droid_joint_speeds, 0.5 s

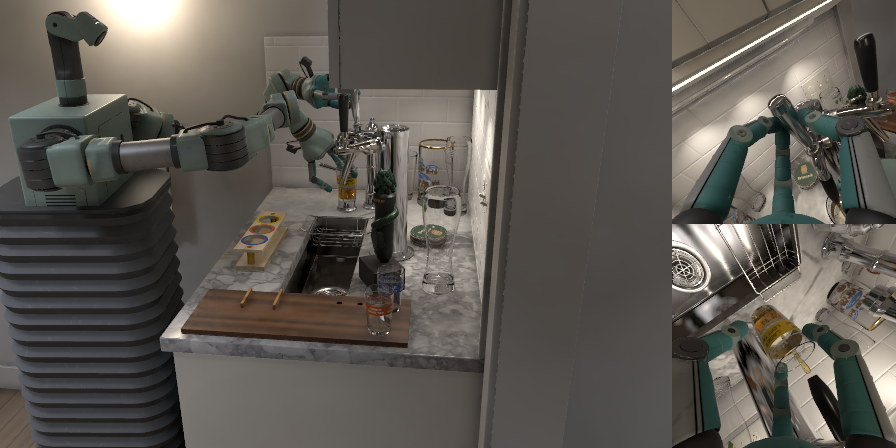R joints 94 2 -86 77 86 -81 75, 646 131 187, 56 29 -78, 68 37 63, 67, tips 0 -53 147, 32 14 152, -33 14 153. L joints 62 34 -29 103 70 -56 116, 677 137 387, 80 -60 -1, -60 -80 2, 14, tips 0 25 147, 4 -7 147, -8 -7 145. Torso joints 411. Base. Camera 681 -1472 678, -3 93 -37, 100 3 -2

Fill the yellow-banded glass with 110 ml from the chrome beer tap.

[0.00, 0.00, 0.00, 0.00, 0.00, 0.00, 0.00, 0.64, 0.000, 0.000, 0.000, 0.000, 0.000, 0.000, 0.000, 0.000, 0.000, 0.00, 0.00, 0.00, 0.00, 0.00, 0.00, 0.00, 1.00, 0.000, 0.000, 0.000, 0.000, 0.000, 0.000, 0.000, 0.000, 0.000, 0.000, 0.000, 0.000, 0.000]
